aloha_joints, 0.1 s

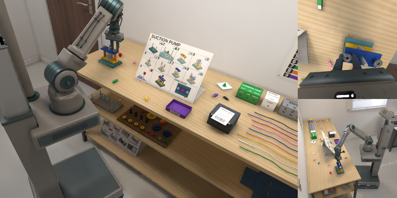R joints -7 46 48 89 -37 63 -152, 507 341 118, -1 -1 -100, -58 81 0, 26. Torso joints 503. Base. Camera -116 -840 751, 49 61 -62, 81 -58 7
[-0.122, 0.801, 0.832, 1.551, -0.643, 1.091, -2.652, 0.24, 0.503, 0.000, 0.000, 0.000]

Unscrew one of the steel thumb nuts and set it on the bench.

[-0.107, 0.815, 0.854, 1.551, -0.658, 1.099, -2.746, 0.00, 0.503, 0.000, 0.000, 0.000]
